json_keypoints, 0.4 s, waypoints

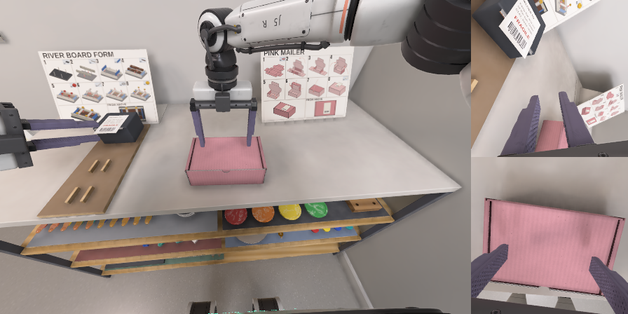R 511 10 117, 0 0 -100, -2 -100 0, 126. L 522 377 158, 72 -54 -44, 33 -29 90, 30. Base. Camera 151 -3 421, 70 -3 -72, -4 -100 0
{"right": {"points": [511.5, 9.7, 236.9, 512.6, 83.4, 117.2, 510.0, -62.9, 116.6]}, "left": {"points": [436.2, 442.0, 211.1, 530.5, 369.8, 180.6, 513.8, 384.5, 135.6]}, "base": [0.0, 0.0, 0.000]}

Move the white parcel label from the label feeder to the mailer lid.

{"right": {"points": [511.6, 9.7, 236.8, 512.4, 83.4, 117.1, 510.4, -62.9, 116.5]}, "left": {"points": [447.0, 529.8, 182.2, 555.9, 473.5, 180.0, 543.1, 473.0, 131.5]}, "base": [0.1, 0.0, 0.000]}
